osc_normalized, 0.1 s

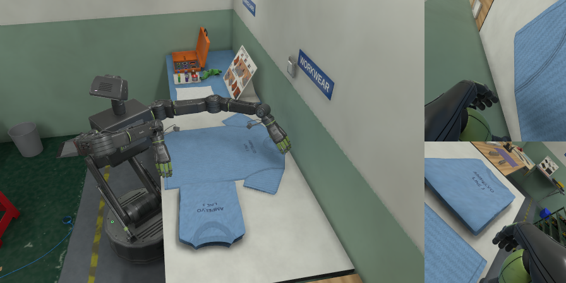R 372 23 103, 0 0 -100, 92 -40 0, 62, tips 15 8 124, 21 85 126, 4 85 125, -12 86 122, -26 81 111. L 649 566 96, 17 39 -91, -90 44 2, 62, tips 15 -9 125, 21 -85 125, 4 -85 125, -12 -86 122, -27 -88 109. Base. Camera 1391 -590 1173, -59 53 -61, 68 73 -2

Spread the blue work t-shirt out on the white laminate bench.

[0.002, 0.000, -0.011, 0.000, 0.000, 0.000, -0.29, 0.000, 0.000, 0.000, 0.000, 0.000, 0.000, 0.000, 0.000, 0.000, 0.000, 0.000, 0.000, 0.000, 0.000, 0.000, -0.001, 0.004, -0.011, 0.000, 0.000, 0.000, -0.30, 0.000, 0.000, 0.000, 0.000, 0.000, 0.000, 0.000, 0.000, 0.000, 0.000, 0.000, 0.000, 0.000, 0.000, 0.000, 0.000, 0.000, 0.000]
